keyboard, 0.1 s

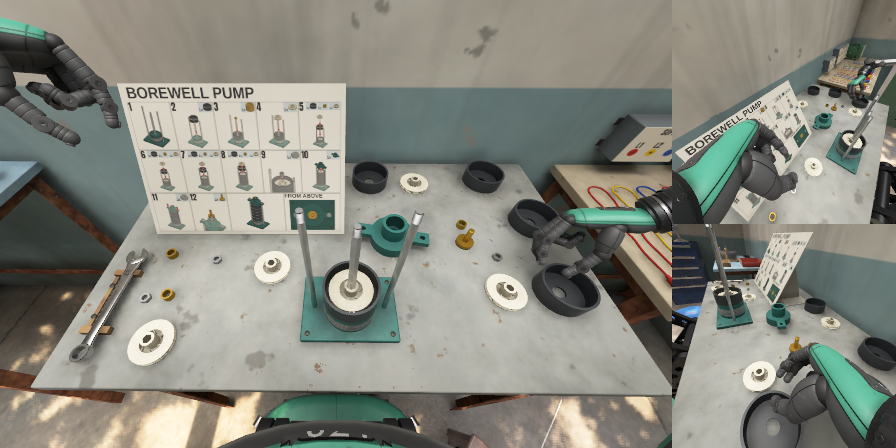R 393 404 236, -36 84 -41, -76 -1 65, 26, tips 15 26 124, 24 67 125, 7 67 125, -10 40 66, -21 39 59. L -288 162 279, 45 84 -32, -57 -1 -82, 17, tips 15 -25 124, 15 -70 126, 6 -44 74, -10 -40 66, -21 -39 60. Base. Head 0 45. Camera 472, 0 78 63, 100 0 0

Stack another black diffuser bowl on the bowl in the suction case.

R> f7 x6 thumb 0 3 -1 index 0 -1 0 middle 0 -2 0
